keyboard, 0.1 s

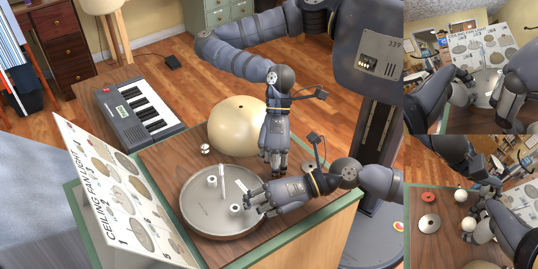R 138 719 651, -1 100 1, -21 0 -98, 45, tips 15 17 124, 24 77 126, 6 77 125, -10 40 66, -22 39 59. L 58 720 534, -64 74 18, 72 51 46, 17, tips 16 -31 123, 24 -64 125, 6 -64 125, -10 -40 66, -22 -39 59. Camera 778, -6 67 74, 100 9 0

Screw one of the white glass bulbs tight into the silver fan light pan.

R> x7 thumb 0 1 0 index 0 -2 0 middle 0 -2 0 L> z2
